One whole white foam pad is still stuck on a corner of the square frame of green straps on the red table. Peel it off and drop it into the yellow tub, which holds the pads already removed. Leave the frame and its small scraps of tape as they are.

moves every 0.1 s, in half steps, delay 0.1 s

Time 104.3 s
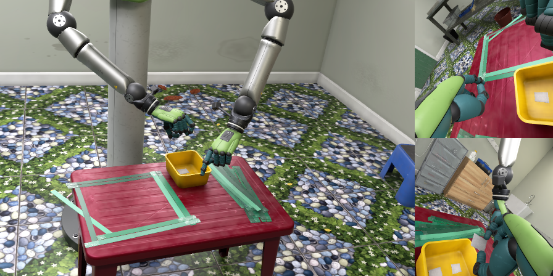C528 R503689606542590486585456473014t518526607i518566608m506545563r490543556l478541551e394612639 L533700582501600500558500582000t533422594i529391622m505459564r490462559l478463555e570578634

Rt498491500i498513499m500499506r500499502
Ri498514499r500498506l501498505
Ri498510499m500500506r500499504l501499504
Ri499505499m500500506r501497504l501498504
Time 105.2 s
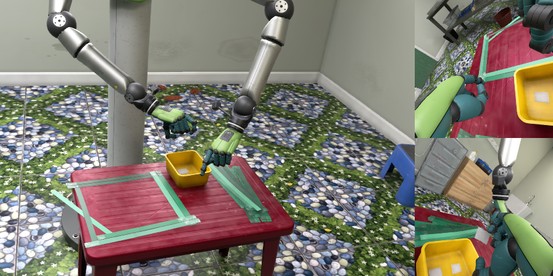C528 R503689606542590486585456473031t516517607i515582607m506544574r490539564l479538558e394612639 L533700582501600500558500582000t533422594i529391622m505459564r490462559l478463555e570578634

Ri500497500l500501501
Ri500497500r500500501
hold
hold
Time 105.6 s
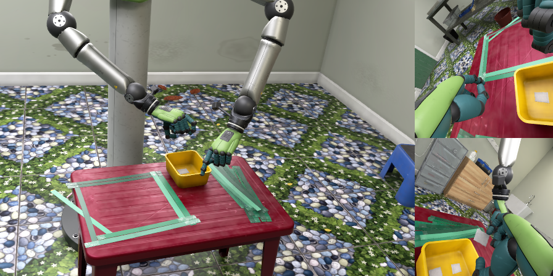C528 R503689606542590486585456473029t516517607i516578608m506544574r490540566l478539559e394612639 L533700582501600500558500582000t533422594i529391622m505459564r490462559l478463555e570578634

hold
Ri500501501
Rt502497506i500505508m500500508r500500503l500500501
Rt504488514i500515515m499505527r499500519l502496509
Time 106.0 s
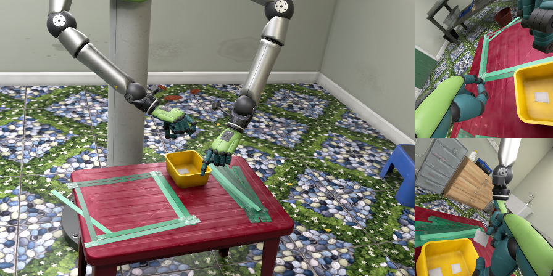C528 R503689606542590486585456473029t516517607i516577608m506544574r490540566l478539559e394612639 L533700582501600500558500582000t533422594i529391622m505459564r490462559l478463555e570578634

Rt501479515i502523514m498531545r498521547l500505534
Rt498477509i502520507m499554540r496549551l496535547
Rt499484502i504508501m500555522r499560533l492565531
Rt499493500i503502500m499528505r500546508l493555509
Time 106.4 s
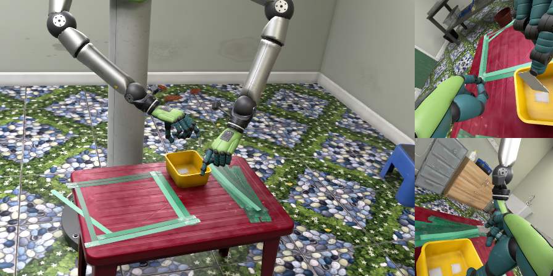C528 R503689606542590486585456473076t517496623i518604624m506570621r488559614l478545596e394612639 L533700582501600500558500582000t533422594i529391622m505459564r490462559l478463555e570578634

Rt499497500i503501500m499515500r501519499l498530494
Rr500509498l500510495
Rl500505497
hold
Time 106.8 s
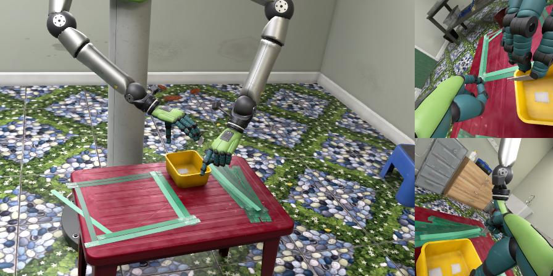C528 R503689606542590486585456473096t516488623i522606624m504605626r488604622l472601604e394612639 L533700582501600500558500582000t533422594i529391622m505459564r490462559l478463555e570578634

hold
Ri499500500
hold
hold
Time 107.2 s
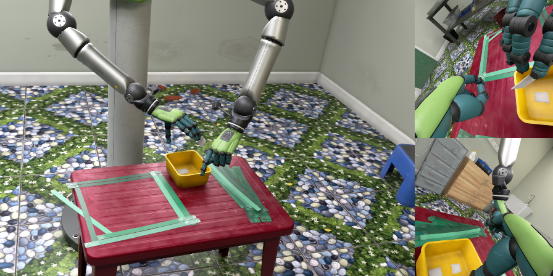C528 R503689606542590486585456473096t516488623i521606624m504607626r488606622l472602603e394612639 L533700582501600500558500582000t533422594i529391622m505459564r490462559l478463555e570578634

hold
hold
hold
hold
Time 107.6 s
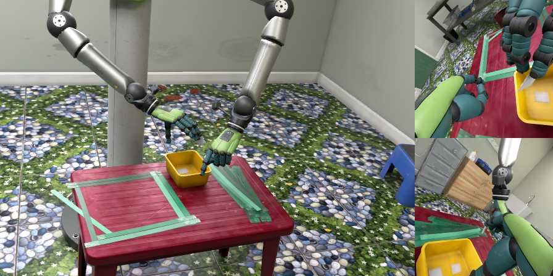C528 R503689606542590486585456473096t516488623i521606624m504607626r488606622l472602603e394612639 L533700582501600500558500582000t533422594i529391622m505459564r490462559l478463555e570578634

hold
hold
hold
hold
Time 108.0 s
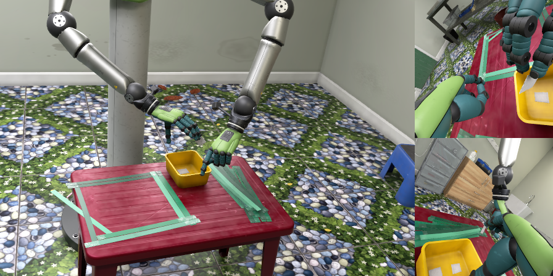C528 R503689606542590486585456473096t516488623i521606624m504607626r488606622l472602603e394612639 L533700582501600500558500582000t533422594i529391622m505459564r490462559l478463555e570578634

hold
hold
hold
hold
Rt499509501i500492501m500495499r500496500l500496502
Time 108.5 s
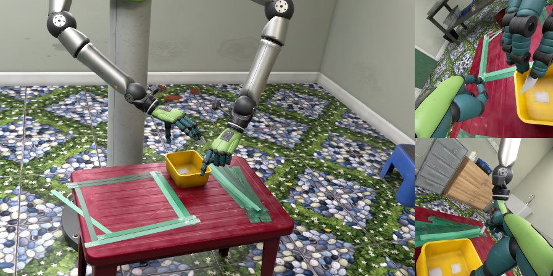C528 R503689606542590486585456473096t516488623i521606624m504607626r488606622l472602603e394612639 L533700582501600500558500582000t533422594i529391622m505459564r490462559l478463555e570578634

Rt499514501i500486501m500490499r500490500l500491504
Rt500515501i500486501m500489500r500488500l500489505
Rt500512500i500488500m500487500r500489500l500488503
Rt500512500i500488500m500487500r500488500l500495501
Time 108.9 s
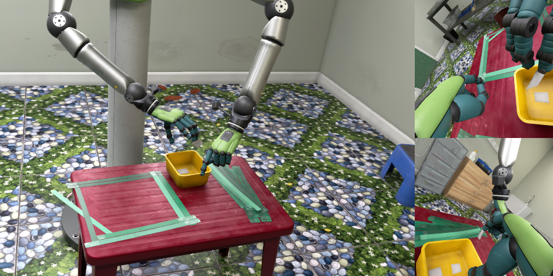C528 R503689606542590486585456473075t515503624i521591626m504596625r488595622l473590609e394612639 L533700582501600500558500582000t533422594i529391622m505459564r490462559l478463555e570578634

Rt500506500i500496500m500488500r500488500l500497500
Rt500505500i500495500m500495500r500495500l500498499
Rm500495500r500495500
Rt500505500i500496500m500499500
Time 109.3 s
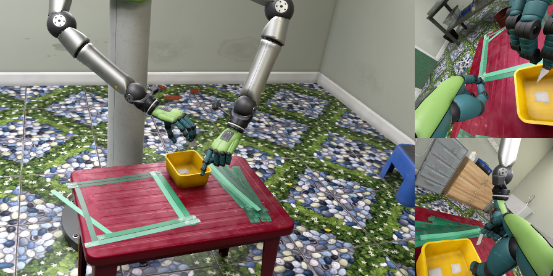C528 R503689606542590486585456473056t515512624i521582626m504583625r488584622l473583609e394612639 L533700582501600500558500582000t533422594i529391622m505459564r490462559l478463555e570578634

Rt500499500i500499500m500499500r500499500
Rt500504500i500496500m500495500r500495500l500495500
Rt500504500i500495500l500494500
Ri500495500m500495500r500495500l500494500
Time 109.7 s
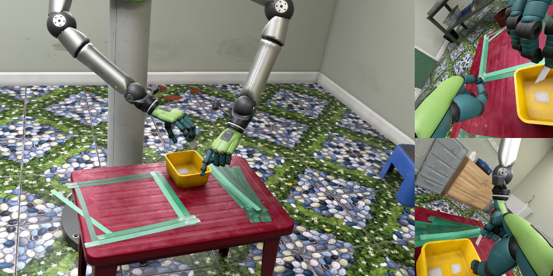C528 R503689606542590486585456473048t515515624i520578626m504579625r488579622l473580609e394612639 L533700582501600500558500582000t533422594i529391622m505459564r490462559l478463555e570578634

Rt500504500i501495500m500495500r500495500l500494500
Rt500504500i501495500m500495500r500495500l500494500
Rt500504500i500494500m500495500r500495500l500494500
Rt500504500i500494500m500495500r500495500l500495500
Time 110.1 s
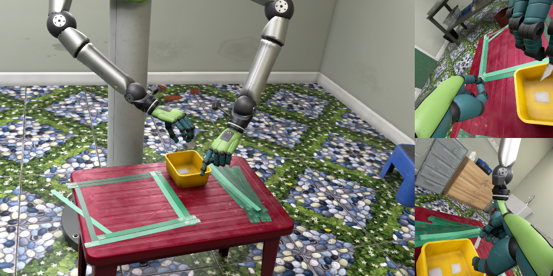C528 R503689606542590486585456473037t515520625i521571626m504573625r488573622l473572609e394612639 L533700582501600500558500582000t533422594i529391622m505459564r490462559l478463555e570578634

Rt500504500i500494500m500495500r500495500l500495500
Rt500505500i500494500m500495500r500495500l500495500
Rt500505500i500494500m500495500r500495500l500496500
Rt500505500i500494500m500495500r500495500l500496500
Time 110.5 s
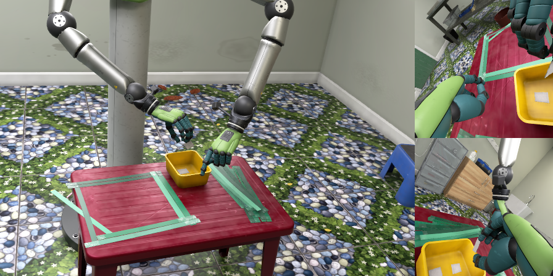C528 R503689606542590486585456473025t515525625i521564626m504566625r488567622l473566609e394612639 L533700582501600500558500582000t533422594i529391622m505459564r490462559l478463555e570578634

Rt500505500i500494500m500495500r500495500l500496500
Rt500505500i500494500m500495500r500494500l500496500
Rt500505500i500494500m500495500r500494500l500496500
Rt499505500i500494500m500495500r500494500l500496500
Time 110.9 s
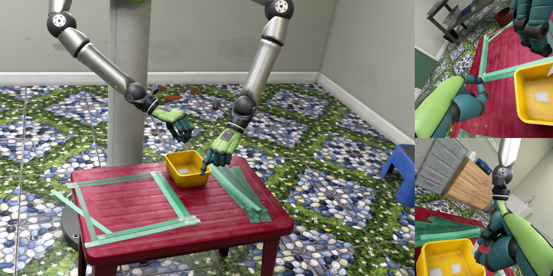C528 R503689606542590486585456473012t516531625i521556626m504560625r488560622l472561609e394612639 L533700582501600500558500582000t533422594i529391622m505459564r490462559l478463555e570578634

Rt499505500i500495500m500495500r500494500l500496500
Rt500506500m500495500r500494500l500496500
Rt500506500m500495500l500496500
Rt500506500m500496500l500497500
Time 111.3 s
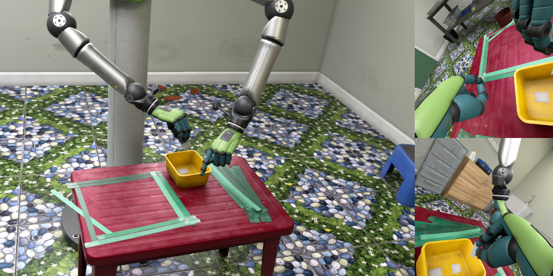C528 R503689606542590486585456473000t515538625i521551626m504554625r488552622l472556609e394612639 L533700582501600500558500582000t533422594i529391622m505459564r490462559l478463555e570578634

Rt500506498i499497498m500498499
Rt502514495i499492497m500496498
Rt503521491i499488495m501495497
Rt502515494i499491496m500496498
